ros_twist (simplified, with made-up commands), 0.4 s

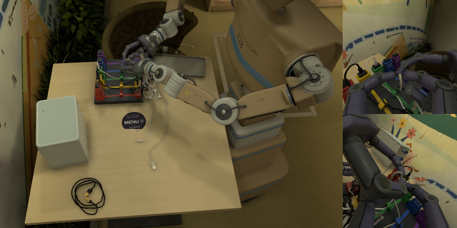R 524 -230 139, 91 36 -20, 42 -76 50, 4, tips 0 -9 145, 0 11 145. L 529 -229 154, 43 -85 -30, -89 -46 2, 15, tips 0 16 130, 0 -15 131. Base. Camera 685 729 1124, -20 -53 -82, -94 34 1

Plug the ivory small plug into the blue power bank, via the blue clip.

right_twist: {linear: {x: 0.000, y: 0.000, z: 0.000}, angular: {x: 0.00, y: 0.00, z: 0.00}}
right_gripper: {position: 0.000}
right_thumb: {thumb_x: 0.000, thumb_y: 0.000, thumb_z: 0.000}
right_index: {index_x: 0.000, index_y: 0.000, index_z: 0.000}
left_twist: {linear: {x: 0.000, y: -0.003, z: -0.001}, angular: {x: 0.00, y: 0.00, z: 0.00}}
left_gripper: {position: 0.009}
left_thumb: {thumb_x: 0.000, thumb_y: -0.013, thumb_z: 0.000}
left_index: {index_x: 0.000, index_y: 0.012, index_z: 0.000}
cmd_vel: {linear: {x: 0.000, y: 0.000}, angular: {z: 0.000}}
